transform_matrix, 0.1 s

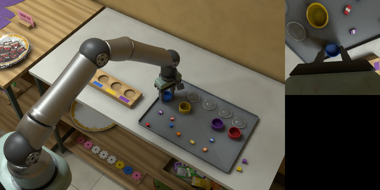R 641 -200 31, 0 0 -100, -92 38 0, 48. Base. Camera -219 -618 1181, 54 34 -77, 54 -84 1
matrix: -0.382 -0.924 0.002 0.641 -0.924 0.382 -0.001 -0.200 0.000 -0.002 -1.000 0.031; gripper: 0.048
base: 0.000 0.000 0.000

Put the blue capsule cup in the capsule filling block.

matrix: -0.382 -0.924 0.001 0.641 -0.924 0.382 -0.001 -0.199 0.000 -0.002 -1.000 0.034; gripper: 0.040
